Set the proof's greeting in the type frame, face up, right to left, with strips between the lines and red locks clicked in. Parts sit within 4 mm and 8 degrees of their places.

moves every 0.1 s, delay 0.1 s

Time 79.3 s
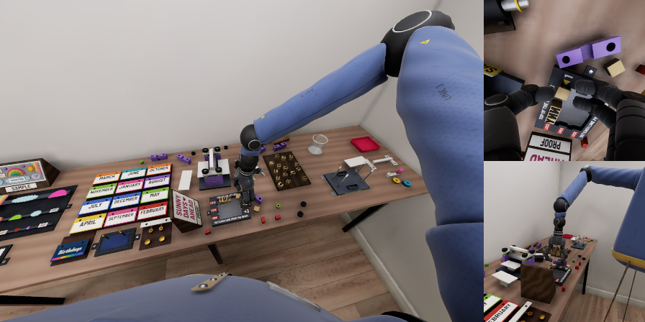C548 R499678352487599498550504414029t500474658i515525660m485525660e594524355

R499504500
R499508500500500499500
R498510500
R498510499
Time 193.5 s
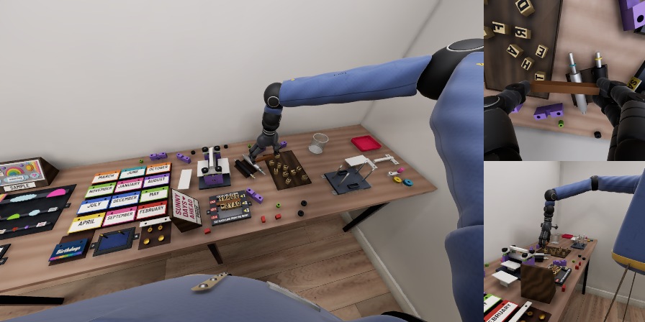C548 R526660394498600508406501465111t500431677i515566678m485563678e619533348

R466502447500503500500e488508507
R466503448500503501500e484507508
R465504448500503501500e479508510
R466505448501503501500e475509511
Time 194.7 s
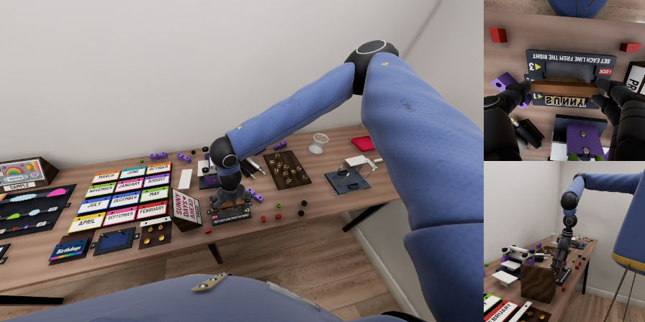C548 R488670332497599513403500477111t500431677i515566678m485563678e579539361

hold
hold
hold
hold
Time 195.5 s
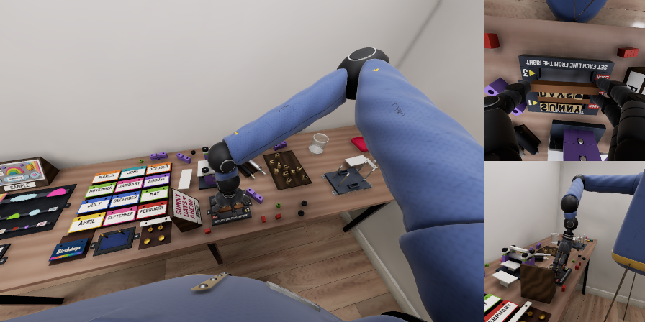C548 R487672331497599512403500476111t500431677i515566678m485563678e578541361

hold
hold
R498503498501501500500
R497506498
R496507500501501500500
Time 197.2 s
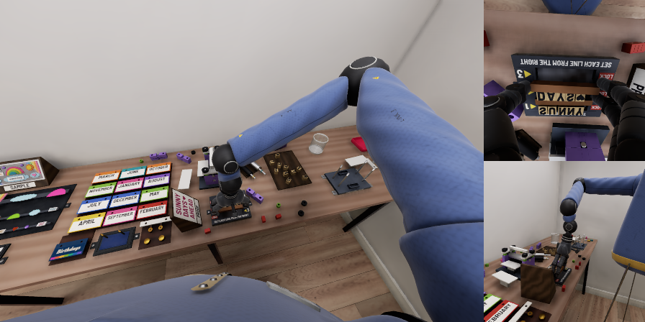C548 R487676333495599513402498479111t500431677i515566678m485563678e577545362

R498500498499500498500
R499500500496500498500
R499501502493500498500
R498501502492500498500
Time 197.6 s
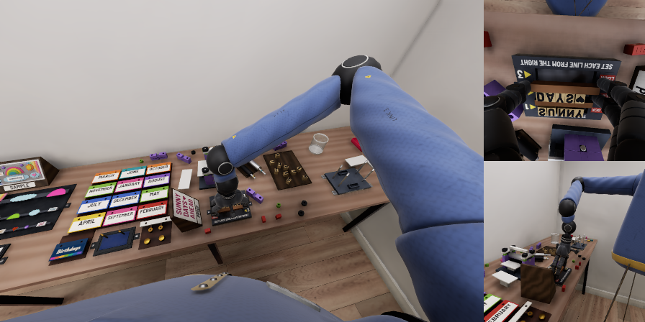C548 R486677333499600510402501478111t500431677i515567678m485563678e577546362

R498501501494500499500e504502499
R498501500497500499500
hold
hold
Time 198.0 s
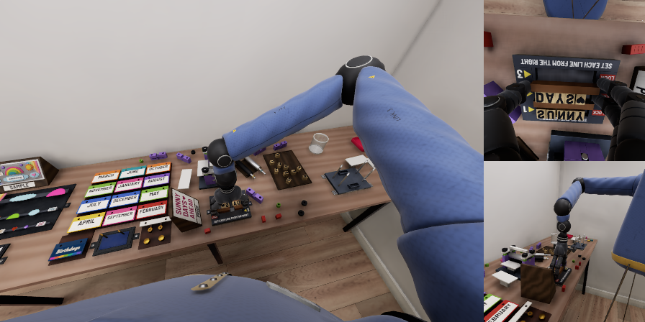C548 R486677333500600502402500478111t500431677i515566678m485563678e578545361

R499500499500500500500t500506500i500494500m500497500
Rt500502500i500498500m500499500
Rt500499500i500501500m500501500
Rt500498500i500502500m500503500
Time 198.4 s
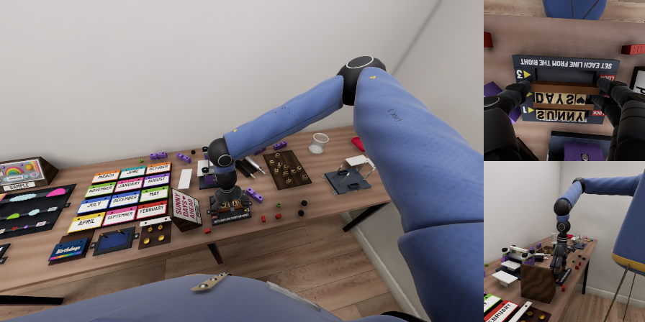C548 R486677333500600502402500478112t500430677i515567678m485563678e579545361

Rt500497500i500503500m500504500
Rt500496500i500504500m500505500
Rt500494500i500508500m500513500
Rt500496500i500509500
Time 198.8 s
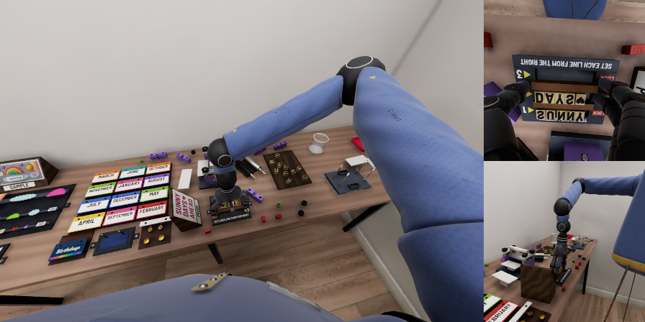C548 R486677333500600502402500478120t500426677i515571678m485568678e579545361

Ri500508500m500506500
Ri500501500
R499498500i500497500m500499500
R499492500
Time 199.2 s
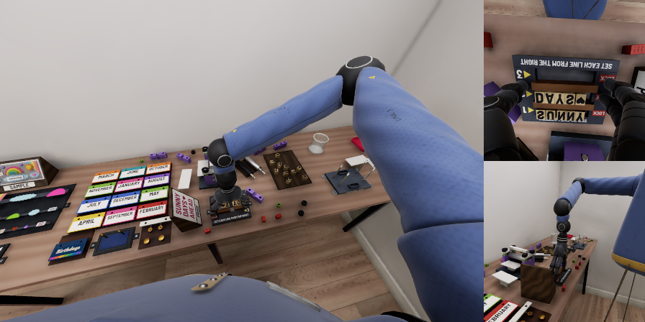C548 R486677333500600502402500478131t500423677i515578678m485576678e579545361

R499486499499500499500
R499483499
R498483499499500500500
R498489499
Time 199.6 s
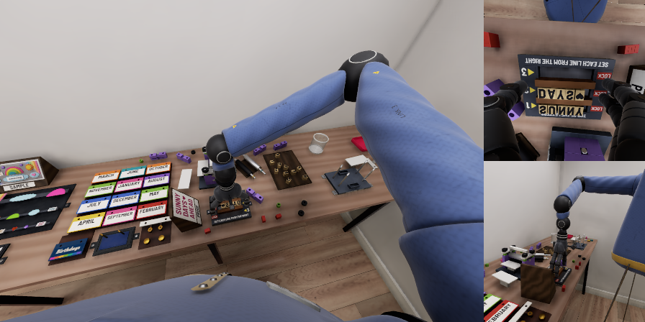C548 R486670333500600501402500478130t500423677i515575678m485575678e580541361

hold
hold
R504498503500499500500t500503500i500495500m500496500
R510495508500496500500t500511500i500487500m500489500
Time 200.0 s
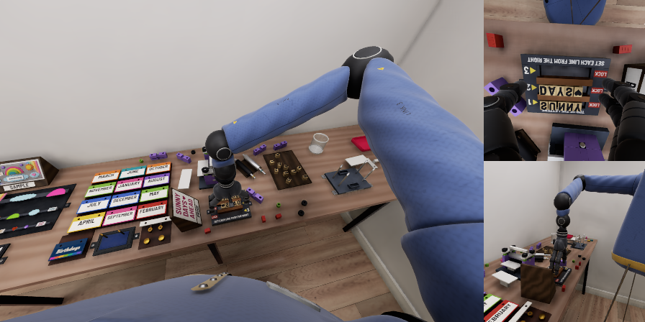C548 R487670334500600500403500478128t500424677i515574678m485574678e581540361

R519494516500492500500t500511500i500487500m500489500e523489494
R528493523500489500500t500509500i500487500m500489500
R536492529500487500500t500505500i500487500m500488500
R542492535500484500500t500505500i500487500m500488500
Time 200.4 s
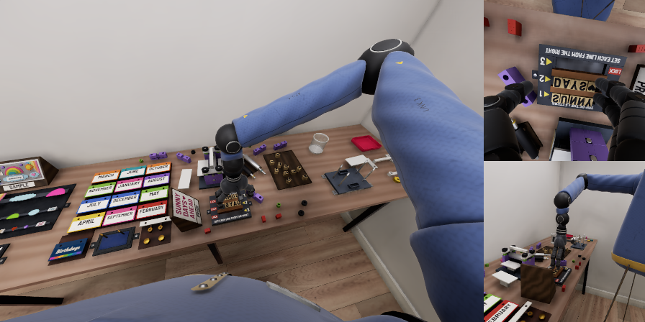C548 R497667342500600500406500465103t500435677i515560678m485562678e595534357

R544493538500483499500t500506500i500488498m500488500e546485484
R544495538500483499500t500508500i500488492m500488496e540486484
R542496537500483500500t500509500i500487486m500488491e539490483
R543498536500483500500t500509500i500488485m500487484e535492483
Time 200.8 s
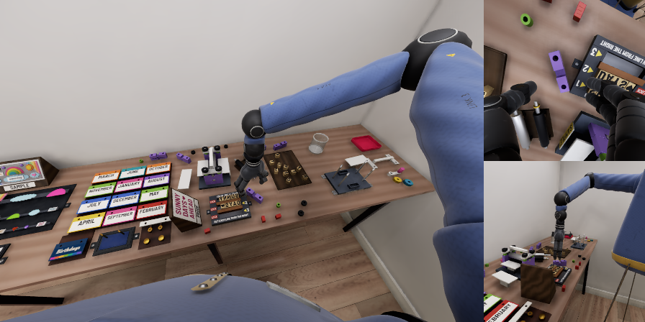C548 R518666361500600500421500439075t500444677i515540670m485543674e613529350

R544499537501483499500t500509498i500489490m500488486
R545500538501483499500t500512491i500490496m500489492
R545503538501482500500t500512486i500490499m500490497
R544506536501482500500t500512485i500490500m500488499e521500488
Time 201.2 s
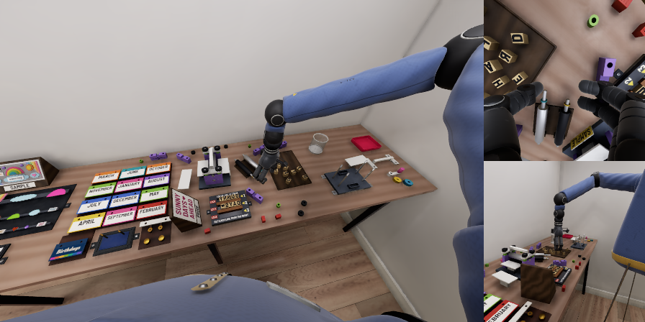C548 R536666376500600500437500422050t500457671i515528660m485530661e626527343

R543508536501483499500t500510490i500495500m500494499e515498491
R542510536501484499500t500508496i500496500m500495500e510500494
R537510531501486499500t500506499m500497500
R530509525501488500500t500505500i500498500m500497500
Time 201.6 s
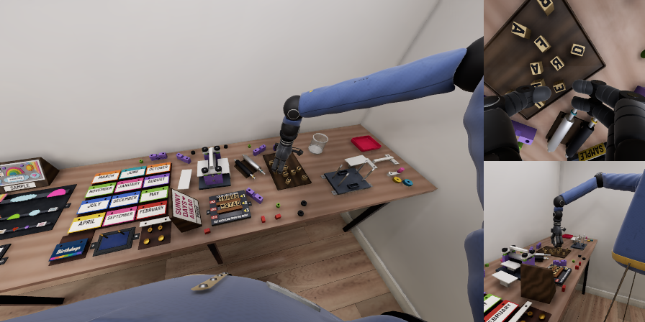C548 R555671393500600500459500409029t500469659i515521660m485522660e631527340

R520509517501492500500t500506500
R510508509501495499500t500507500
R503504503
R499500500t500501499i500499499m500499499
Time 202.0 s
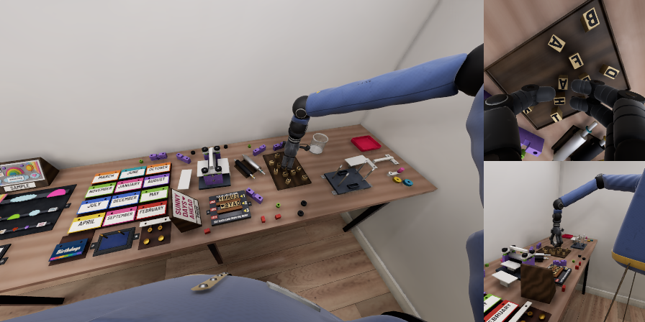C548 R563675400500600500470500405020t500477659i515519660m485519660e632529339

Rt500502498i500497499m500497499
R498499499500500500500t500500499i500499500m500499500
R499499499t500503499i500498499m500498499
R499499499t500501501i500502501m500502501
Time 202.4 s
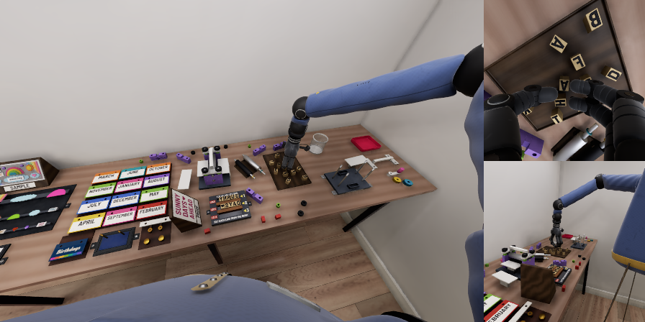C548 R563675400500600500470500405016t500479657i515517659m485518659e632529339

R499503499
R499508499
R499510500
R499510500
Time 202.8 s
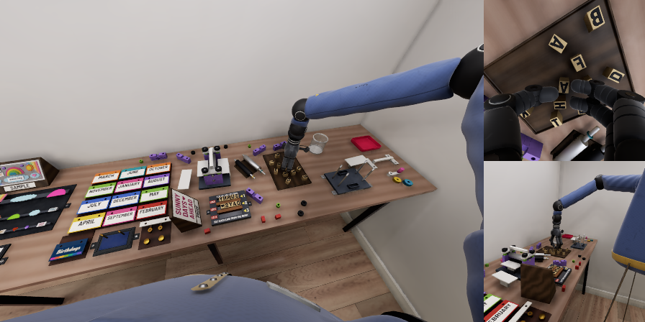C548 R563679400500600500469500405017t500479658i515519660m485519660e632531340

R499508499
R499505498
R499502499
hold
